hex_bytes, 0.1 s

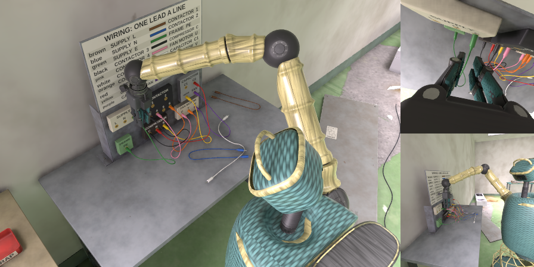R -232 947 1002, -6 100 6, 74 0 67, 20. Base. Camera 1193, 0 72 70, 100 0 0

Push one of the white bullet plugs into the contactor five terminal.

7458D47D37F58038AA913800800800
